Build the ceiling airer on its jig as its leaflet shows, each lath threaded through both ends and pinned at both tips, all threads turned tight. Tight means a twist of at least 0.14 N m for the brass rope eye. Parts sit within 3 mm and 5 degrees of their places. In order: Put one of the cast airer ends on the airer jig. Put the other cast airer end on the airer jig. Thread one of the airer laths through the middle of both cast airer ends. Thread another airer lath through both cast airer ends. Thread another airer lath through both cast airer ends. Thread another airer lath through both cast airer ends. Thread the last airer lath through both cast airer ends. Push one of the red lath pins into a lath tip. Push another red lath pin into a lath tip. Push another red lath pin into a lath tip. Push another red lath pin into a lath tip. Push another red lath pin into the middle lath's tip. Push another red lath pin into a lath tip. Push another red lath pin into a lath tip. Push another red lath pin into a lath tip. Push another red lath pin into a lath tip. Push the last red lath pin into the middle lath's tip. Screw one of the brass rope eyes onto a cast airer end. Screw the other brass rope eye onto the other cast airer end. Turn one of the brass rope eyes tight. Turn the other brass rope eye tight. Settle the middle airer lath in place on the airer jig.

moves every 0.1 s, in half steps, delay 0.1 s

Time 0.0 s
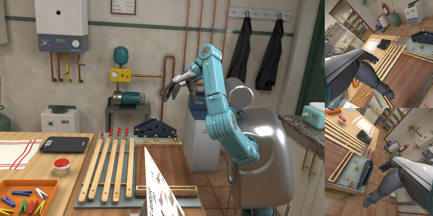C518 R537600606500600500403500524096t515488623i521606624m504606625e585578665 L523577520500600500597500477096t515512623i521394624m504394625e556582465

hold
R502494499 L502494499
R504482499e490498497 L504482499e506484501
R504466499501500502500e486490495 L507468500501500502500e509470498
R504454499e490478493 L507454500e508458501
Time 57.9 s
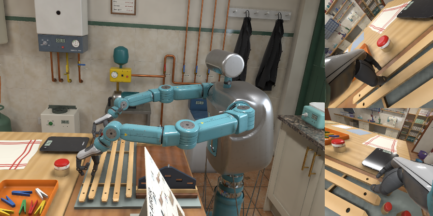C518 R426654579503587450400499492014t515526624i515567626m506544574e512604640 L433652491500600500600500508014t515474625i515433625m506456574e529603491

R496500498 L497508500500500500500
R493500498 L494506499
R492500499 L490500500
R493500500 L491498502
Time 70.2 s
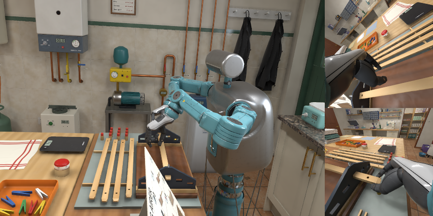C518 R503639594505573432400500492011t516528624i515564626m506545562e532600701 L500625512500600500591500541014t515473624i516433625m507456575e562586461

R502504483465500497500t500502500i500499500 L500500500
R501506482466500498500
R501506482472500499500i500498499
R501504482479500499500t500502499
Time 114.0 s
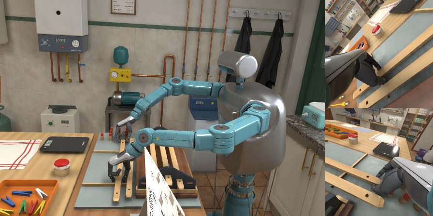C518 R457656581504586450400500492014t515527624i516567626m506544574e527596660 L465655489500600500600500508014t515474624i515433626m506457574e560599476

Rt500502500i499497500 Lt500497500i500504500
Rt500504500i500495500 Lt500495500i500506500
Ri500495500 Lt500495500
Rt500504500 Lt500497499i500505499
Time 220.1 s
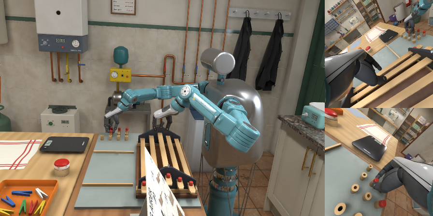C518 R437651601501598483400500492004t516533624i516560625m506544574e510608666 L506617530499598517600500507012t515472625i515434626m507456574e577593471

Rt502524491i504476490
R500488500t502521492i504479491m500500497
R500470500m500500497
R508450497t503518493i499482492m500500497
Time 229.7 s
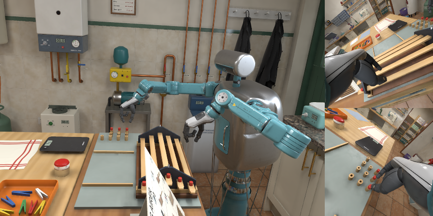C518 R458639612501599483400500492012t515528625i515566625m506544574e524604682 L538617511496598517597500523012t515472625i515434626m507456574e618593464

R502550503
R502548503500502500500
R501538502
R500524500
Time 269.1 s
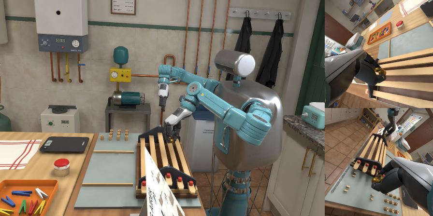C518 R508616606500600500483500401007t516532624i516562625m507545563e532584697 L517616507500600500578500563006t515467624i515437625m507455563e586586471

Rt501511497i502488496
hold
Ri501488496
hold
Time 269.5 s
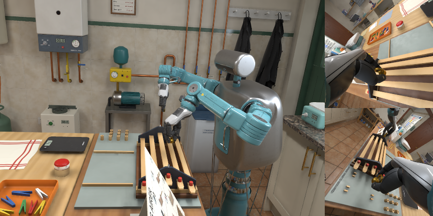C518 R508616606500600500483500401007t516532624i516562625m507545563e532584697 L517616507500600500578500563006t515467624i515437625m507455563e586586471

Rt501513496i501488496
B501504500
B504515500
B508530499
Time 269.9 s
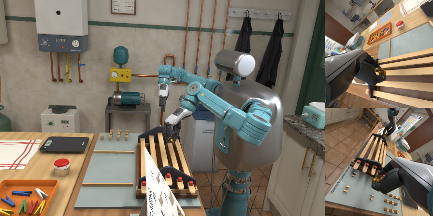C518 R508616606500600500483500401007t516532624i515562625m507545563e532584696 L517616506500600499578501563006t515467624i515437625m507455563e586586470

B512543499
B514550499
B514551499
B512546499
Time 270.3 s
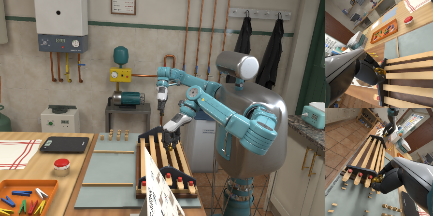C518 R506616586500600500483500401007t516532624i515562625m507545563e530584679 L514616486500600500578500562006t515467624i515437625m507455563e583586453

B509536500
B505521500
hold
hold
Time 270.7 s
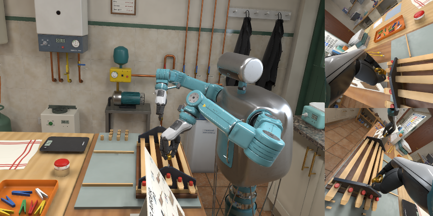C518 R505616571500600501483501401007t516532624i515562625m507545563e529584663 L513616472500600500578500562006t515467624i515437625m507455563e582586436

hold
hold
hold
hold
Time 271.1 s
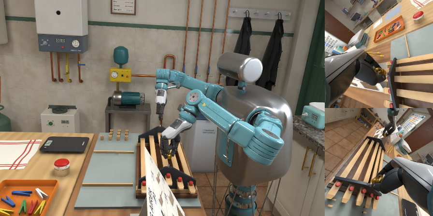C518 R505616573500600500483500401007t516532624i515562625m507545563e529584663 L513616473500600500578500562006t515467624i515437625m507455563e582586437

hold
hold
hold
Le504490499
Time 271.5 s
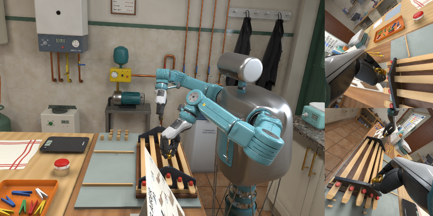C518 R505616573500600500483500401007t516532624i515562625m507545563e529584663 L513616473500600500578500562006t515467624i515437625m507455563e582586437

Re500500500 Le510474500
Re500500500 Lt500491498e514464502
Le516464501
Le514462505
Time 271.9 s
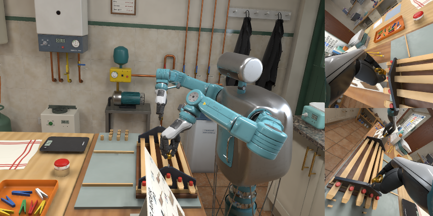C518 R505616573500600500483500401007t516532624i515562625m507545563e529584663 L513616473500600500578500562007t515468624i515437625m507455563e583581437

Li502509497e512464506
Lt500492498i502508498e513462507
Le513462507
Le509474506
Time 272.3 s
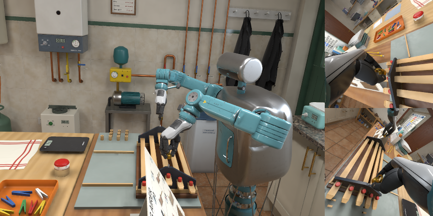C518 R505616573500600500483500401007t516532624i515562625m507545563e529584663 L513616473500600500578500562007t515468624i516437625m507455563e586574438

hold
hold
hold
hold
R500506500 L500506500i500507498
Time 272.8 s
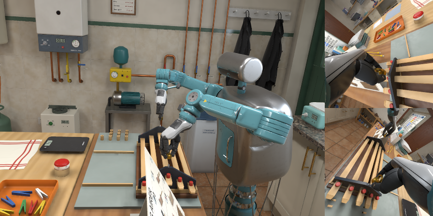C518 R505616573500600500483500401007t516532624i515562625m507545563e529584663 L513616473500600500578500562007t515468624i516437625m507455563e587570439

R500514500 L502514499501502502500t501493498
R498518501499502498500 L502518499
R498516501497502500500 L503518500500502503500
R500518503 L503518500500504503500
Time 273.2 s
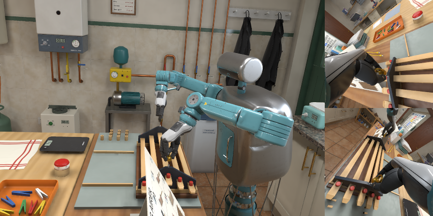C518 R505619573501600500482500402007t516532624i515562625m507545563e529585664 L513619473499600500579501562007t515468624i515437625m507455563e588572438

R501518502 L502516499
R500518500 L502516499
R500516500 L500518500
R500516500 L500518500
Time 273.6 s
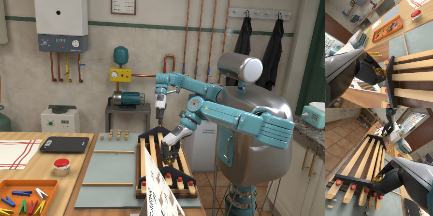C518 R505623573500600499482499402007t516532624i515562625m507545563e529587665 L514623473498600500580502560007t515468624i515437625m507455563e588574437

R500514500 L500514500
R500508500t500512496 L500508500
R500502500
hold
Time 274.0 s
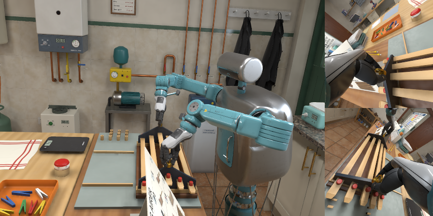C518 R505625573500600499482499402008t515531624i515562625m507545563e529588665 L514625473498600500580502560008t515469624i515437625m507455563e588575437

hold
Rt501513496i502487496
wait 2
R500500500t500507498i501493498 Lt500496499i500504499
Rt500499500i500499500 Lt500499500i500501500
Ri500501500 Lt500501500i500499500
Rt500499500i500502500 Lt500502500i500498500
Rt500498500i500502500 Lt500502500i500498500
Rt500497500i500503500 Lt500503500i500497500
Rt500497500 Lt500503500
Rt500497500i500502500m500499504 Lt500504500i500498500m500501505
Ri500502500m500499506 Lm500501506
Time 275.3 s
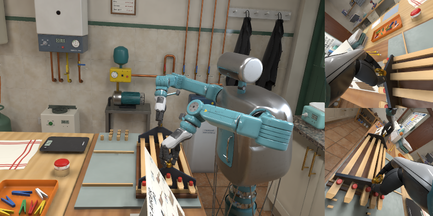C518 R505625573500600499482499402013t515528624i515566625m507545563e529588665 L514625473498600500580502560013t515472625i515433625m507455563e588575437

Rt500498500m500500506 Li500499500m499500506
R500494500t500496500i500504500m500500502 L500494500i500499500m499500503
R500482500m500500502 L499484498m500500502e502488503
R500476500m499500502 L497478500500500497500t501494500i500504500m500501505
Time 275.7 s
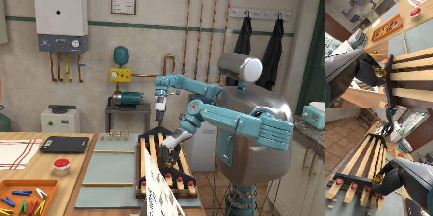C518 R505625573500600499482499402017t515525624i515569625m507544569e529588665 L514625473498600500580502560016t515475624i515431625m506456569e588575437

R500478500501502502500m499500505 L498478501
R499488498503480500500m500500502 L498486501500524497500i500505500
R500494497503442500500m500500502 L499494498499564498500t500496500i500505500
R500500497500414500500m500500502 L500500497500594500500i500505500
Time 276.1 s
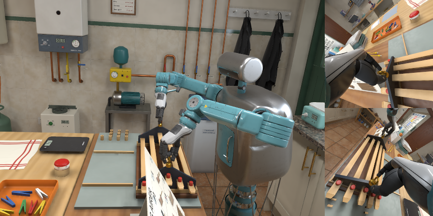C518 R505621573500600500487500401020t515522624i515572625m506543572e529586664 L513621473500600500583500555009t515470624i515435625m506457574e589573437

R502500499500404500500e467516440 L500500497501606502500t500491498i501509498m500499499
R500500500500404500500 L500500500501606502500t500499500i500502500m500499500
R499500498500406500500 L497498500501604502500m500500501e515518493
R499502498500406500500t501504500i500496500 L497500500501602502500m500500501
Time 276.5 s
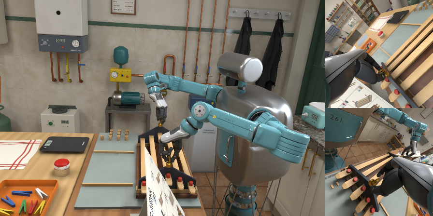C518 R505620573500600500550500413020t515522624i515572625m506543574e523590652 L514621473500600500599500487000t515464624i516442624m506456573e599582432

R500502500501406502500t500510500i500490500 L497500500501600502500
R502502499501422502500t500502500i500498500 L500502500500602500500
R500500500503456500500t501513497i502487496m500500498e493490458 L500500500498604501500e435490517
Rt500501500i500497500m500501500 L498500501500606500500t498499500
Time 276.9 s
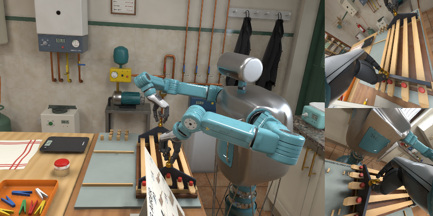C518 R505621573500600499592499460011t515529624i515565625m506543574e518591636 L513621473500600500565500424004t516467625i515439626m506456574e594583433

Rt500501501m500500501 L500500503500608500500
R500500500500500500500t500499502i499502502m500500501 L500502503500608500500e407490546
Rt500502501i500498501 L501502502498606501500
Rt501510497i502488497m500500499 L501500502498590501500t498498499
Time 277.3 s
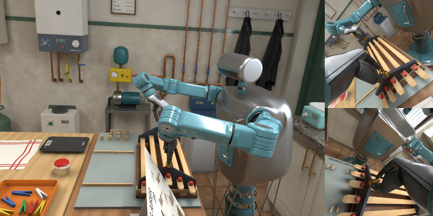C518 R505621573500600500594500466008t515531624i516562625m506544574e518590634 L513621473500600501494501400005t515468625i515439626m506456574e577581440

Rt500502500i500498500m500500501 L500500500499552498500t499498499
Rm500500501 L500500500499500498500t499502499i500498499
L502500499497442500500t499509499i500491499e544494469
L500500497497404500500t499513499i500487499
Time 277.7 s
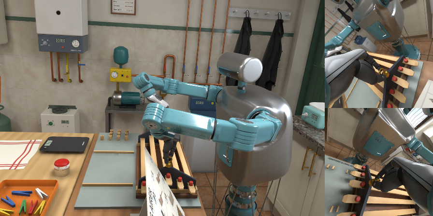C518 R505621573500600500594500466001t515535624i516558625m506543575e518590634 L513621473500600501457501410005t515468624i515439625m506456574e568581446

Rm500500499 L500500497500388500500t500509500i499491500
L502502499500384500500i500497501
L502500499501384502500t501500501e596504464
L502498499501388502500
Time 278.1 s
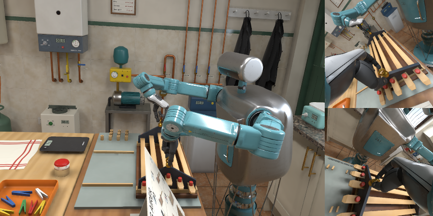C518 R505621573500600500594500466003t515534625i516559626m506544574e518590634 L513621473500600499530499405022t514479624i515428625m506456574e585582436

L501498502501392502500
L501500502501398502500
L501500502501400502500
L500500500501400502500e501482504
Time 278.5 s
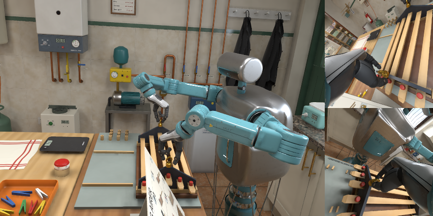C518 R505621573500600500594500466003t515534625i516559626m506544574e518590634 L513621473500600499589499454021t515478625i516428626m506456574e599583432

L498498501501398502500
L498498501500394500500
L500500500500390500500e439444532
L500500500500388500500t500498500i499502500
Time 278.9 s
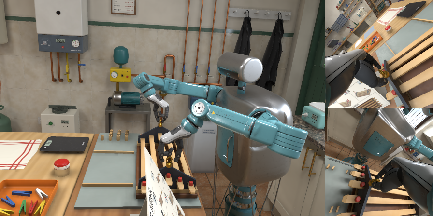C518 R505621573500600500594500466003t515534625i516559626m506544574e518590634 L514621473500600500597500525021t515478625i516428626m506456574e595577434

L500500500500386500500t500493500i499507500
L500502503500384500500i500506500e410454564
L500500503499412498500t500494500i500507500
L501500502499458498500t500495500i501506500
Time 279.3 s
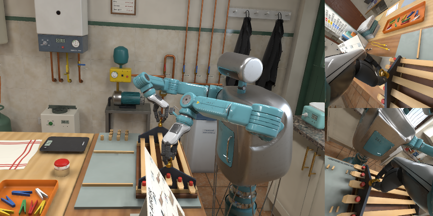C518 R505621573500600500594500466003t515534625i516559626m506544574e518590634 L513621473499600501548500588013t515473625i515433626m506456574e579566444

Lt500495500
L502500499t501490497i502511497m500500499
Lt500499500i500501500m499500500
Lt500499500m500500501
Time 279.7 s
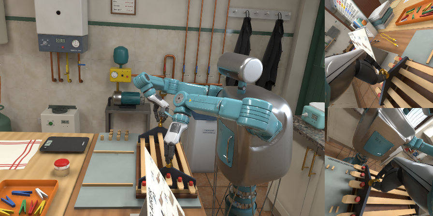C518 R505620573500600500594500466003t515534625i516559626m506544574e518590634 L514621473499600500531500595003t515467624i516441625m506456574e575565448

Lm500500501
Lt499500500
hold
R500500500500512500500 L500500500500510500500
R500500500500550500500 L500500500500550500500
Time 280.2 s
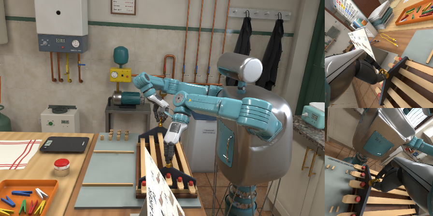C518 R505621573500600500594500466003t515534625i516559626m506544574e518590634 L514621473499600500531500595004t515467624i516440626m506456575e575565448

R500500500500590500500 L500500500500590500500e567530449
R501500502500610500500 L502500499500610500500
R500500500500616500500e538490602 L500502500500614500500i500501499
R498500501499614498500 L499502498500612500500
